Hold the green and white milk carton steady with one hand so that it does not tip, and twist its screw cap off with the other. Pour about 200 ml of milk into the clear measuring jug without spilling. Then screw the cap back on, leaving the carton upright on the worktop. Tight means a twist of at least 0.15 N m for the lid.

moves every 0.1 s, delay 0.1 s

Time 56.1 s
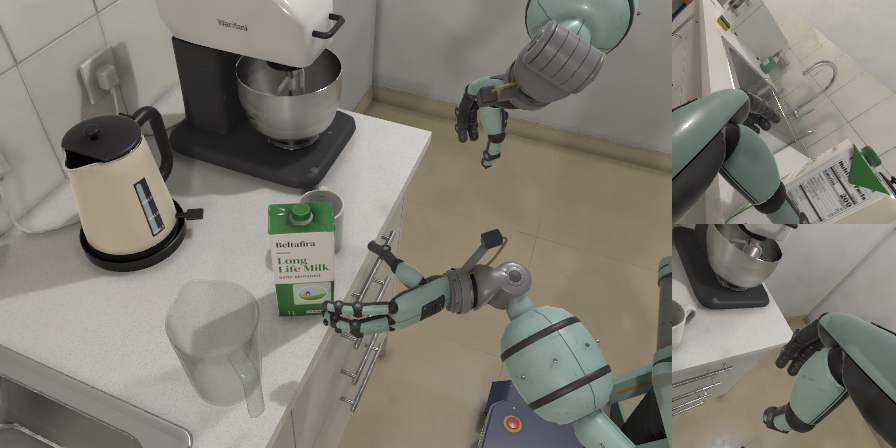C546 R550629413500600500474500597045t515517624i524577625m506577625r490540566e603574457 L507660382410501544544500590096t515518619i521388621m504388622r487387619e601681314

L496502517500482501500e486499556
L488503516501483501500e478491552
L481503513501484500500e476487549
L478504510500486500500
L478504507500488500500
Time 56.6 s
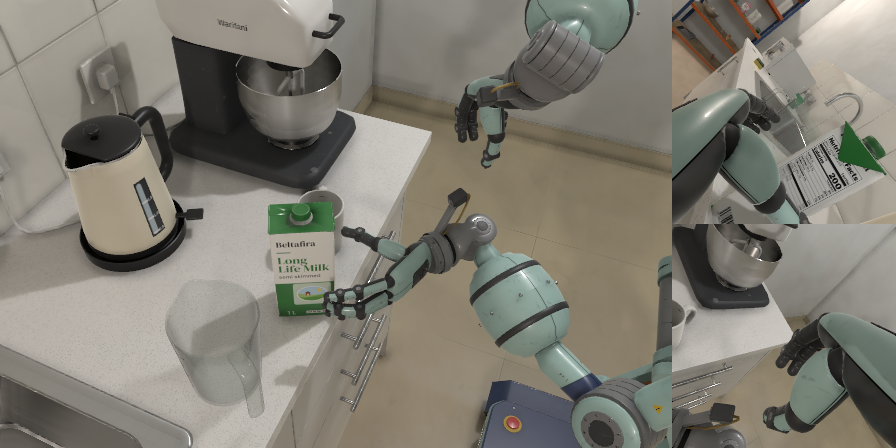C546 R550629413500600500474500597045t515517624i524577625m506577625r490540566e603574457 L499663389401501514514500599096t515518619i521388621m504388622r487387619e593679338

L478504505500489500500
L481504503500491500500
L487502500500494499500
L493501499500497499500
L497499499
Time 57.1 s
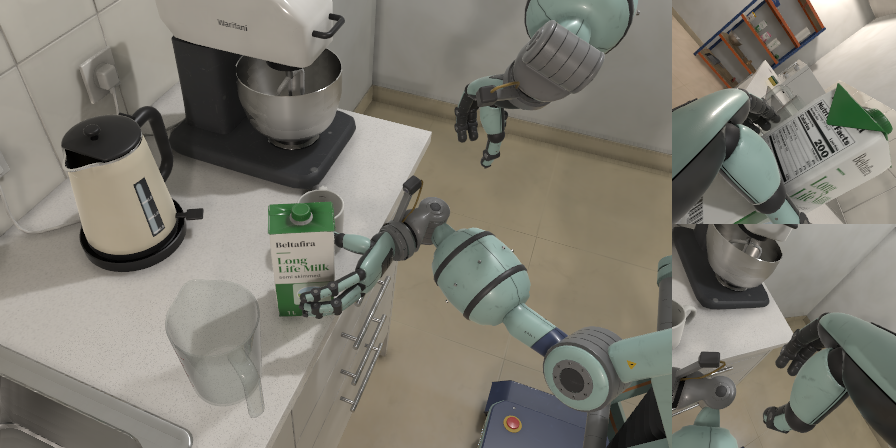C546 R550629413500600500474500597045t515517624i524577625m506577625r490540566e603574457 L490665390400501500500500600096t515518619i521388621m504388622r487387619e588672351

hold
L502498499500500500500
hold
L501499500t500498501i500503502m500501501r500503502
L501499501500499500500t500495503i500506503m500504503r500506503
L501499501500498501500i500507504r500506503
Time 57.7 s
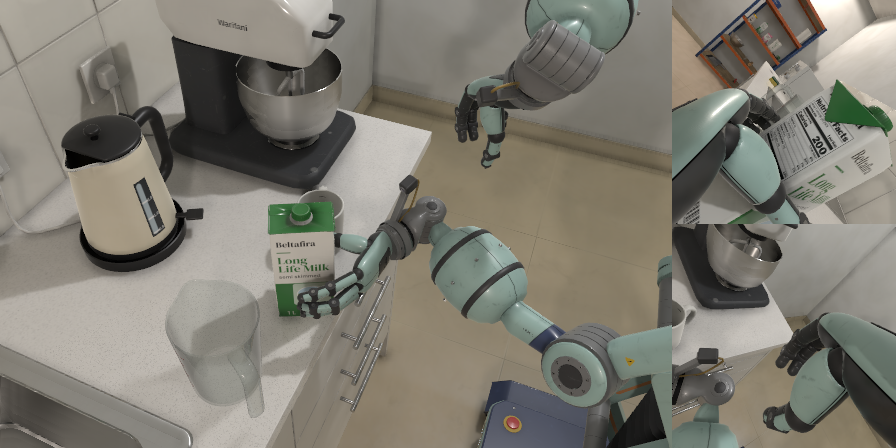C546 R550629413500600500474500597045t515517624i524577625m506577625r490540566e603574457 L489665390400501499499500600096t515518620i521389622m504388622r487389620e587672352

L502499501500498501500t500501500i500506503m500505503r500506501
L502499502t500502498i500505502m500505501r500505500
L501499502500498500500i500504501m500505500r500505500
L501499501i500504501m500505500r500505500
L502499501500498500500i500505500m500506500r500505500
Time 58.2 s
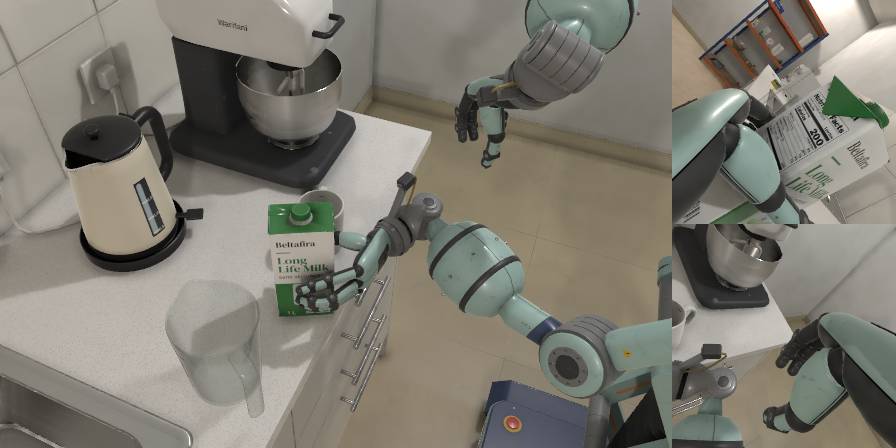C546 R550629413500600500474500597045t515517624i524577625m506577625r490540566e603574457 L489665391400500496496500600096t515517620i521398625m504396625r488398622e587670355

L502499502t500502500i500505500m500506501r500505500
L502498502501499501500t500502499m500506500r500505500
L502499501500499501500i500504500m500505500r500505500
L502499500500499500500i500504500m500505500r500505500
Li500504500m500505500r500505500
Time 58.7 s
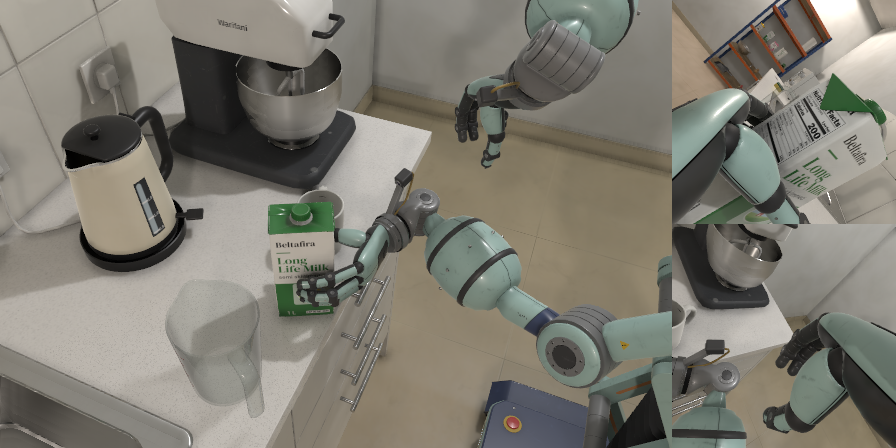C546 R550629413500600500474500597045t515517624i524577625m506577625r490540566e603574457 L489665393400500493493500600096t515519619i521406626m504405625r488406621e586669357

Lt500501500i500504500m500505500r500505500
Li500504500m500505500r500505500
Li500504500m500505500r500505500
Li500504500m500505500r500505500
Li500504500m500505500r500505500
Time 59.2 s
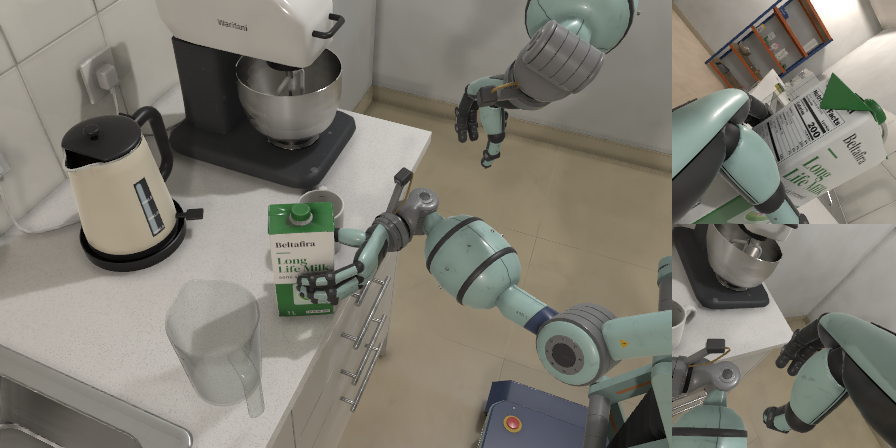C546 R550629413500600500474500597045t515517624i524577625m506577625r490540566e603574457 L489665393400500493493500600093t515520619i521412626m504413625r488414621e586669357

Li500504500m500505500r500505500
Li500504500m500505500r500505500
Lt500501499i500505500m500505500r499500500
Li500505500m500501500r500499500
Li500505500m500499500
Lt500499501i500501500m500501500r500501500
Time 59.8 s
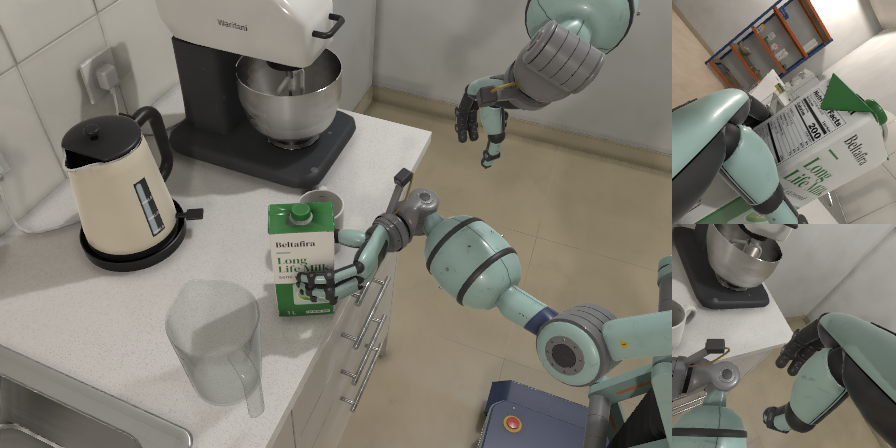C546 R550629413500600500474500597045t515517624i524577625m506577625r490540566e603574457 L489665392400500493493500600087t515521618i521419626m504419625r487418622e586669357

Lt500487504i500508499m500505499r500502500
Lt501471507i500516497m500510498r500504500
Lt501457504i499525494m500514496r500507499
Lt502463501m500511497r500507499
Lt502463500i499531491m501521496r500506499
